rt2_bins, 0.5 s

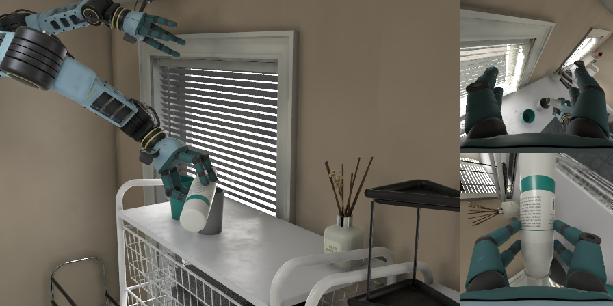R 387 -593 980, 26 -71 -65, -25 60 -76, 43, tips 19 -28 130, 19 31 131, -19 32 131, -19 -30 131. L 522 -341 1300, 52 -77 -36, -71 -63 32, 112, tips 19 66 131, 19 -66 131, -19 -66 131, -19 66 131. Camera -354 -1459 1287, 68 71 -20, 72 -69 0

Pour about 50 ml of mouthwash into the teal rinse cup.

0 128 128 128 128 128 128 189 128 128 128 128 128 128 128 128 128 128 128 128 128 128 128 128 128 128 0 128 128 128 128 128 128 128 128 128 128 128 128
